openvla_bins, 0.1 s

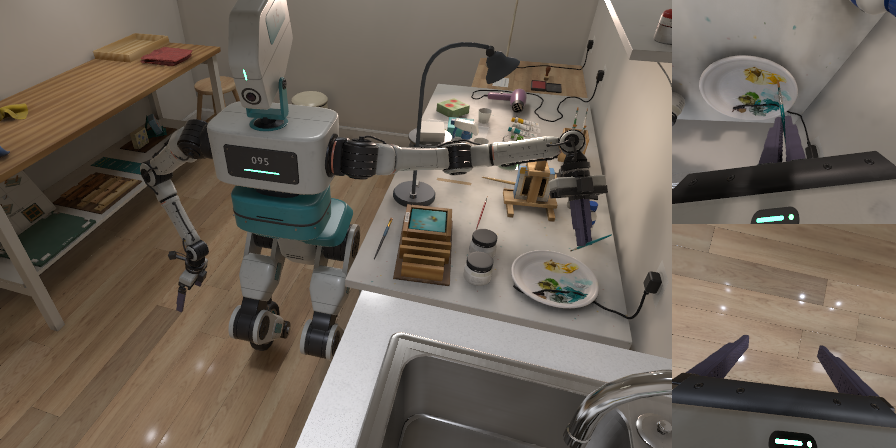R -561 274 1837, -30 70 64, 27 -58 77, 128. L 638 44 1235, 7 99 -10, 100 -7 4, 6. Base. Camera 1651, -2 -80 -60

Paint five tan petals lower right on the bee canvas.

128 128 128 128 128 128 255 126 135 127 122 129 127 0 128 128 128
